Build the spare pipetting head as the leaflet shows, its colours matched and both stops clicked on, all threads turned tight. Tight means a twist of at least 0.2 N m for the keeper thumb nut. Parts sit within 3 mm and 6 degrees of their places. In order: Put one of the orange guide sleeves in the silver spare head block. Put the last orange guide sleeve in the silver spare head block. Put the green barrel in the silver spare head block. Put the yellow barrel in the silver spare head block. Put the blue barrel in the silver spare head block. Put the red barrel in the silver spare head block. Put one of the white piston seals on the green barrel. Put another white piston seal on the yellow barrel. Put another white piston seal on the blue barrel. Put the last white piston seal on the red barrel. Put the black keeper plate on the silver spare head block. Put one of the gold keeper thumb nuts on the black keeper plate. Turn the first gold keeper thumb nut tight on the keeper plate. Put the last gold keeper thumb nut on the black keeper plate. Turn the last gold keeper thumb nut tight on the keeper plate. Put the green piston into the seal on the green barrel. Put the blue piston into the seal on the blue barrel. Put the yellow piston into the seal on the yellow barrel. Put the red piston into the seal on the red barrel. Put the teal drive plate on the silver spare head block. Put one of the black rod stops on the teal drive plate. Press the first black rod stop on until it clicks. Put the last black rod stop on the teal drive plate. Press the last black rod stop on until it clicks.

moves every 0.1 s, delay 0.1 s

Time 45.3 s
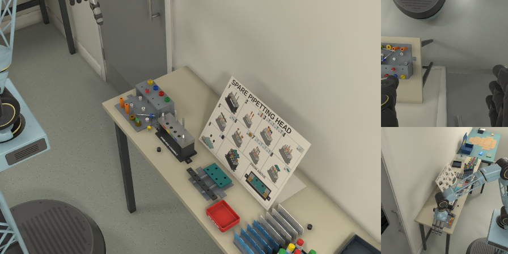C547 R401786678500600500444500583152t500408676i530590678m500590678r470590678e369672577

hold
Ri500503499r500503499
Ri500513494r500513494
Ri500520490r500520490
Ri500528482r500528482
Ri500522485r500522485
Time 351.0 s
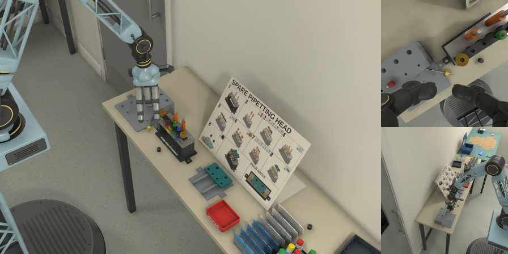C547 R465841603512599499496500400022t500476658i530623659m500522660r470625657e392680576

R491556497
R492552497500501499500
R494540497
R496528498500501499500
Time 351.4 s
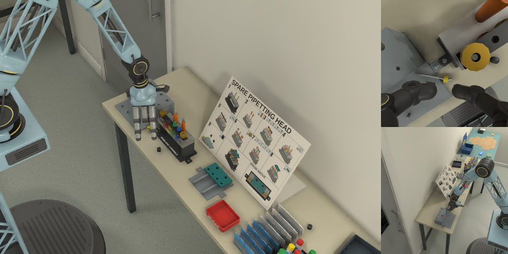C547 R461864601514599499495500400022t500476658i530623659m500522660r470625657e405691586

R498513499
hold
hold
hold
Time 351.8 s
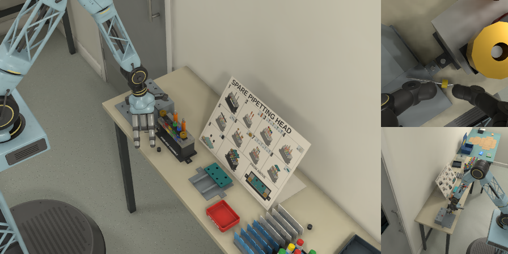C547 R460871601514599499494500400022t500476658i530623659m500522660r470625657e409695589

R500500500
R500503499
R501508498500500501500
R501511498
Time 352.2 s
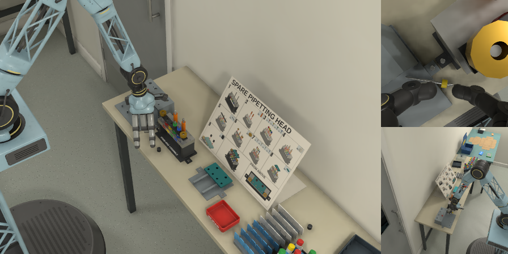C547 R460872600514599499494500400022t500476658i530623659m500522660r470625657e410696589

R501511499
R500508500500499500500
R500504500
hold
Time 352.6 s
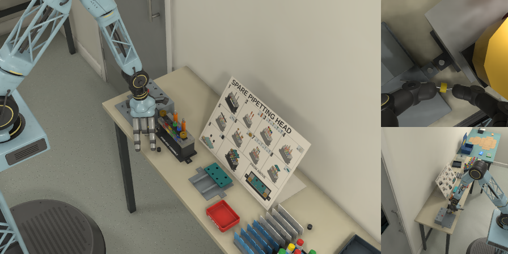C547 R460876600513599499494499400022t500476658i530623659m500522660r470625657e413698590

hold
hold
Rt500502500i500502498m500499501
R500500500t500505500m500496501
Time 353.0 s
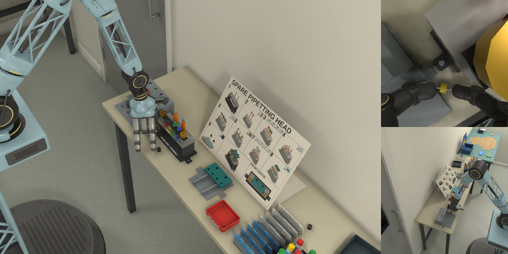C547 R460876600513599499495500400022t500476658i530623659m500522660r470625657e413699590

hold
Rt500504500m500495500
Rt500503500m500494500
Rt500503500m500494500
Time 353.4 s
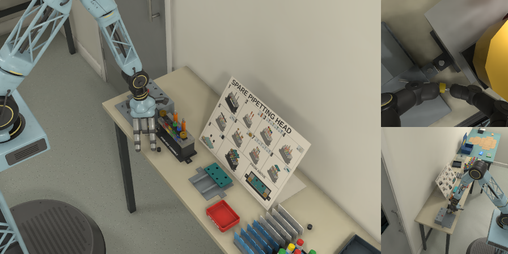C547 R460876600513599499495500400014t500481658i530622660m500518660r470625657e413699590

Rt500498500m500495500
Rm500495500
Rm500495500
Rm500495500
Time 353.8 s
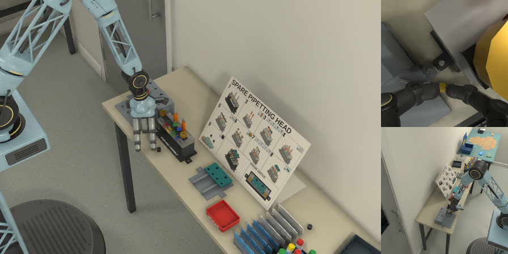C547 R460876600513599499495500400008t500480658i530622660m500511660r470625657e413699590

Rt500503499m500498499
Rt500506498i500500499m500496497r500497502
Ri500497502m500496497r500494505
Rt500505498i500495504m500495497r500493506
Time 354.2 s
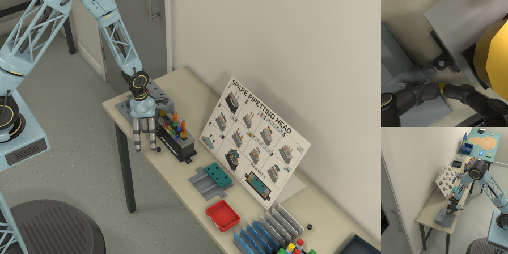C547 R460876600514599499495500400003t500482657i530620661m500508659r470623659e413699590

Ri500496503m500494497r500492506
Rt500505498i500497502m500493496r500492506
Ri500497502r500492506
Ri500498501r500492505
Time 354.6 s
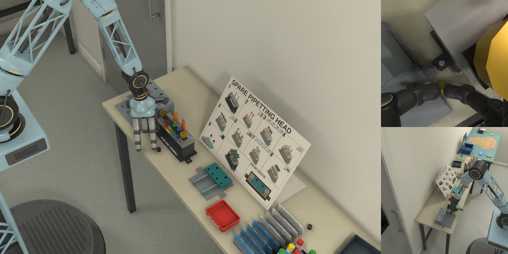C547 R460876600514599499495500400003t500482657i530610669m500508660r470614666e413699590

R500498500t500505498r500492505
R500495500i500501499r500492505
R500490500r500492505
R500484500r500492504
